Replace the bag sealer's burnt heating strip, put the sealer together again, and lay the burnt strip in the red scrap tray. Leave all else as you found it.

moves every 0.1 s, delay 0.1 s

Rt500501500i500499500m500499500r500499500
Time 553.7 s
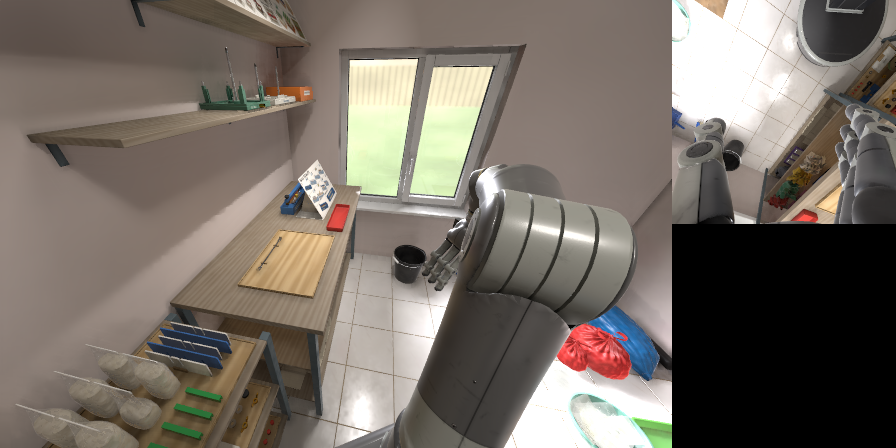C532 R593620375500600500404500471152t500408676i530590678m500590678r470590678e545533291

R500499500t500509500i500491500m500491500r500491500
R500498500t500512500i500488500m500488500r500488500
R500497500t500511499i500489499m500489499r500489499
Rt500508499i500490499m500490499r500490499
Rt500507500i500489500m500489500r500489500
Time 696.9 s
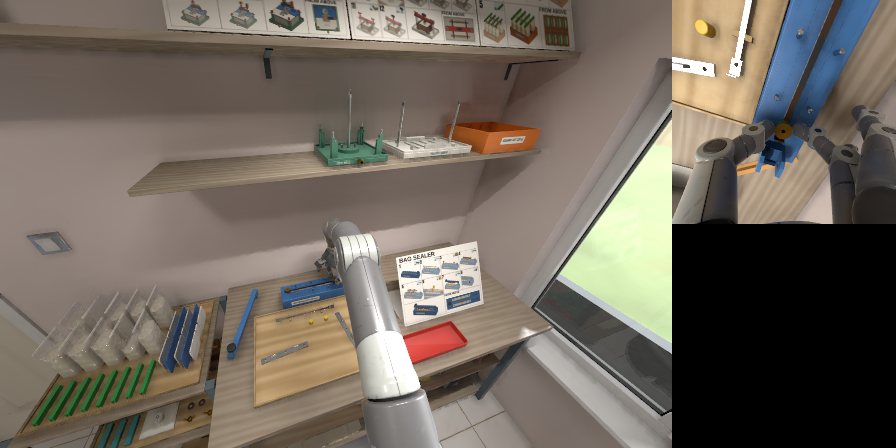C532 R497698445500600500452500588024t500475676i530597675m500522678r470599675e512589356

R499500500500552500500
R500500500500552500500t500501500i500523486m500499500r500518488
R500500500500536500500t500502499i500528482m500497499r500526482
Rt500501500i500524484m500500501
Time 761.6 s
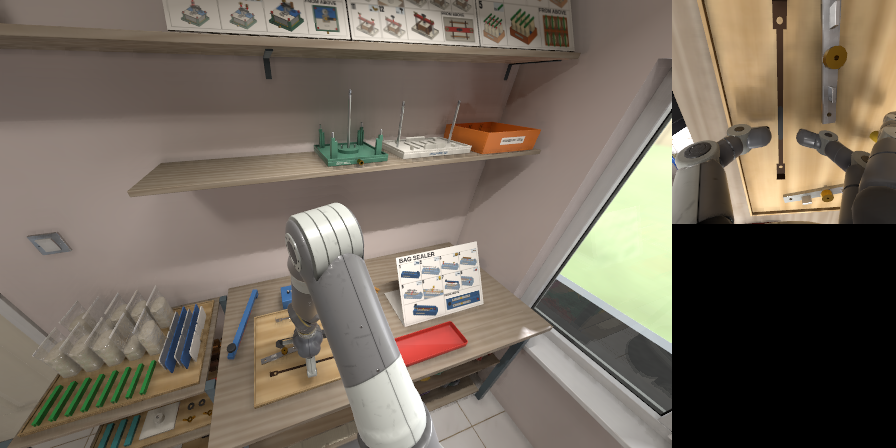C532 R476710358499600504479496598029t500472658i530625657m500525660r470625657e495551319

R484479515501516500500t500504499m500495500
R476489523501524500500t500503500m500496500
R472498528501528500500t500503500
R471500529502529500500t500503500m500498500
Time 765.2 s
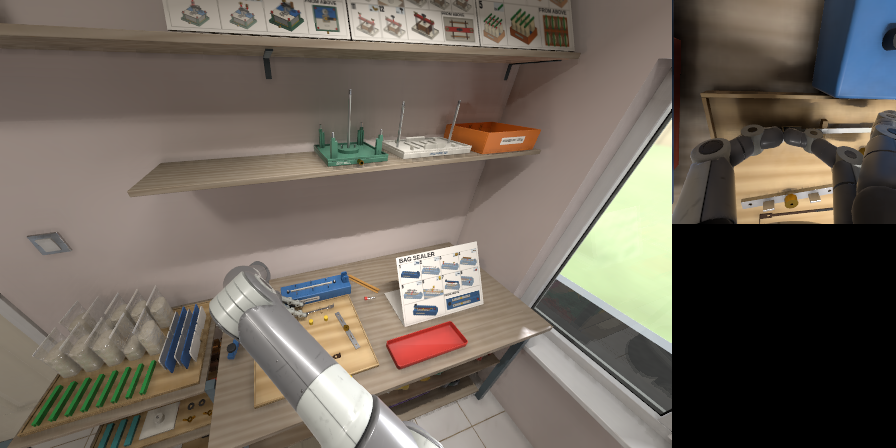C532 R435715399512599504595487529000t500487658i530621660m500509661r470625657e456590321

Rt500505497i500494505m500492495r500491508
Ri500492506
R500499500i500491507r500492506
R500493500i500493505r500492506
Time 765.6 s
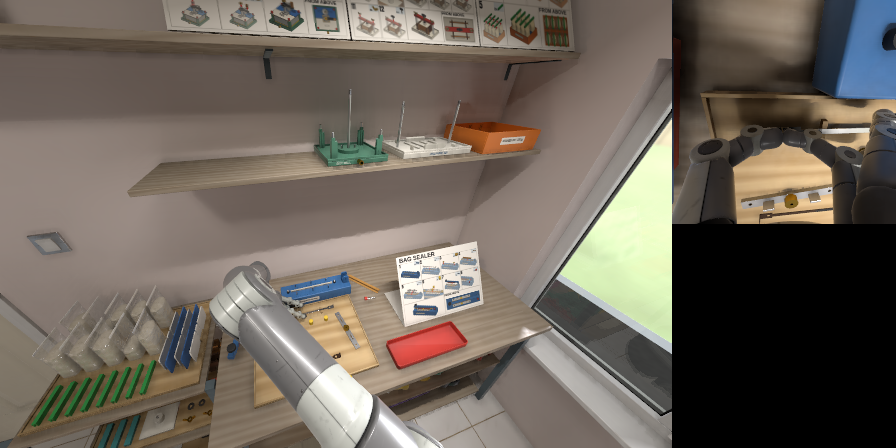C532 R435715399512599504595487529000t500487657i530615665m500507659r470617664e456590321

R500487500i500492505m500492496r500492506
R500483500r500492505
R501483500i500494503r500496502
R501489500i500494504
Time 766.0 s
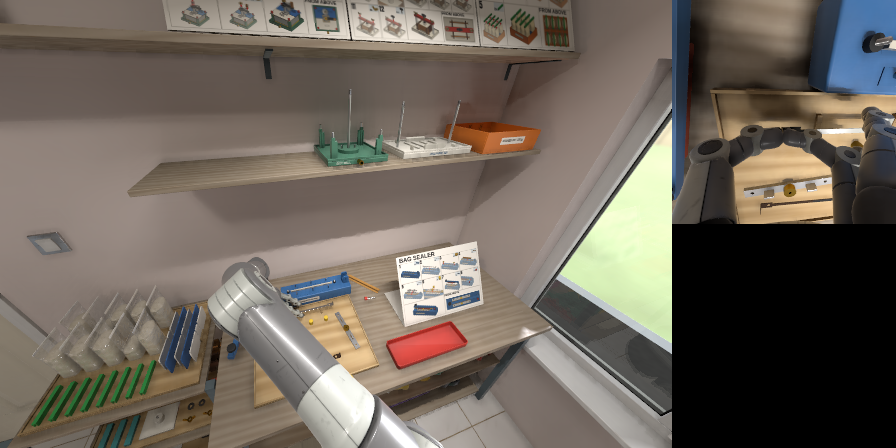C532 R435710399512599504595487529000t500487657i530606671m500507659r470606671e457587320

Ri500493504r500496502
Rr500494503
Ri500498501r500493504
R500497500i500499500r500495503
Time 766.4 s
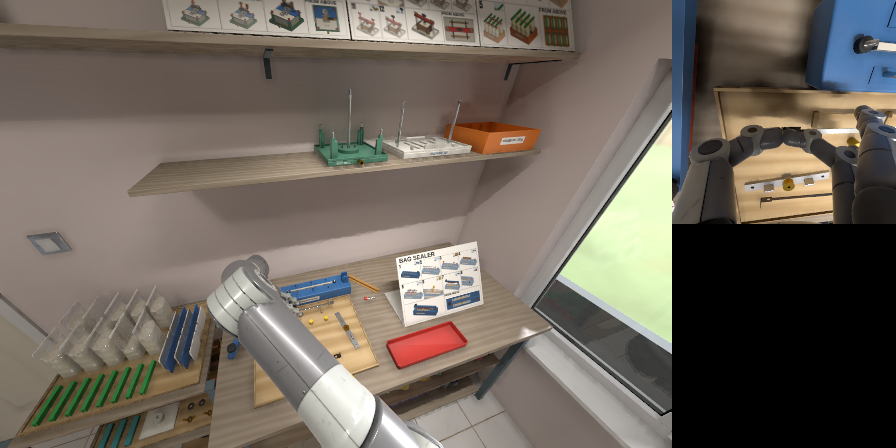C532 R435708399512599504595487529000t500487657i530599675m500507659r470602673e457585319

R500483501i500499500r500496502
R501468504
R503462514i500497501r500499500
R505466527501500500500i500497501r500499500
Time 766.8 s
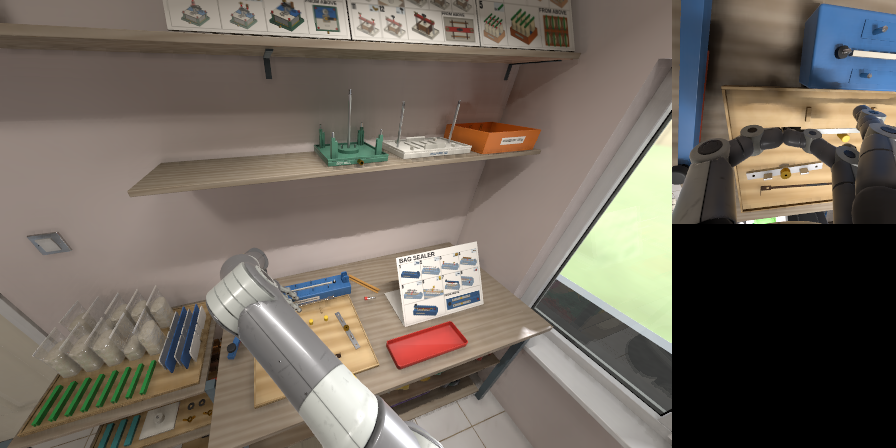C532 R436698401512599504595487529000t500487657i530598675m500507659r470597676e459582318

R508479541
R509491548500500501500i500498501m500493496r500498501
R509504547
R508512540501501501500
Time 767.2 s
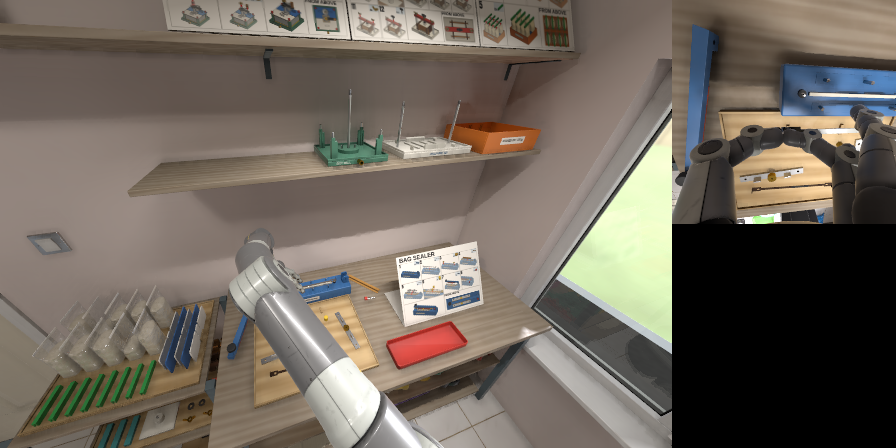C532 R439690419512599505595488529000t500487657i530595676m500507659r470596676e464586327

R505519523
R501521508
R500514501
hold
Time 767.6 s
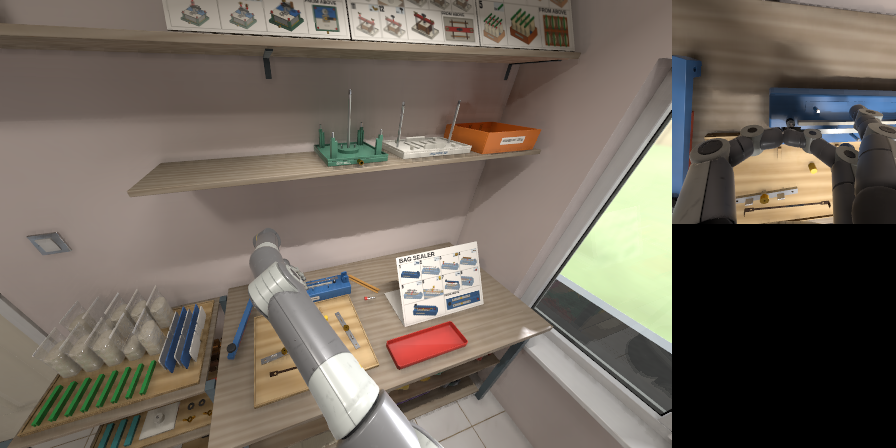C532 R441698428511599505595488528000t500487657i530594677m500507659r470595677e467598337

R500500500
hold
hold
R500500500499500500500
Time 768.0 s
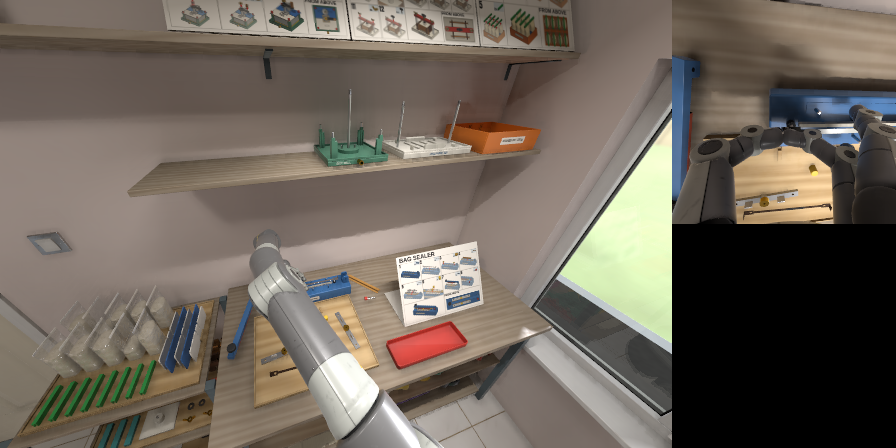C532 R441699428511599505595488528000t500487657i530594677m500507659r470595677e467598337

R500501500498500500500
R500503500498499499500
R500504500
R499505500
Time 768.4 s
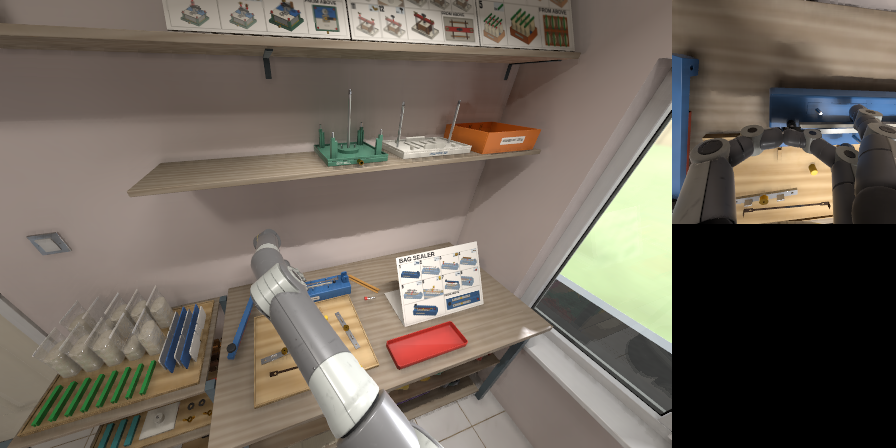C532 R441700428512599503595488529000t500487657i530594677m500507659r470595677e467601338

R500505500t500503498m500494497
R500503500t500501499m500498499
R499501500t500499500m500501500
Rt500498500m500502500
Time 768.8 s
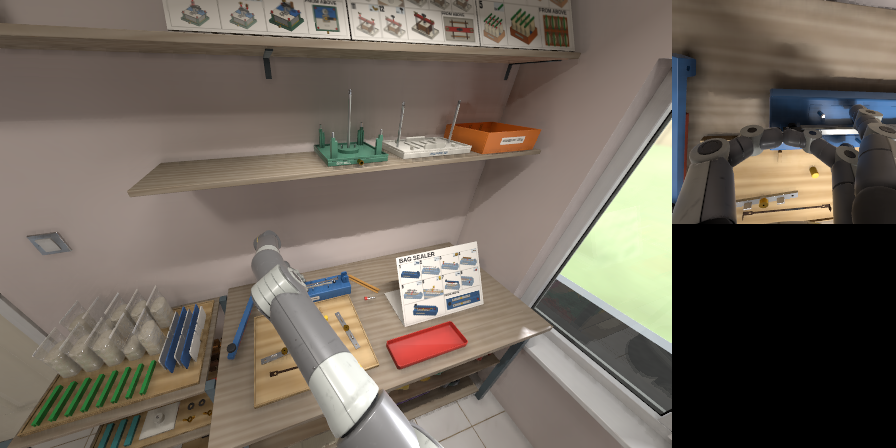C532 R440701428512599503595488529000t500487657i530594677m500508660r470595677e467602338

Rt500497500m500503500
Rt500496500m500504500
hold
Rt500499500m500503500
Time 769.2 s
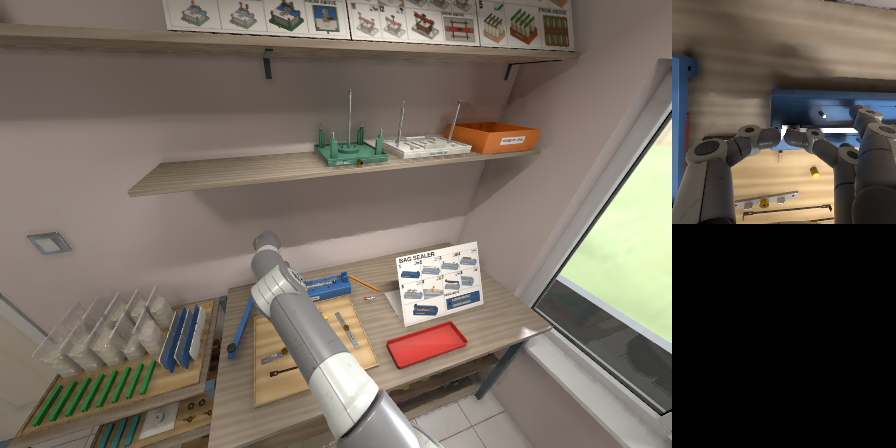C532 R440701428512599503595488529004t500483657i530594677m500511659r470595677e467602339

Rt500501500m500503500
hold
hold
hold
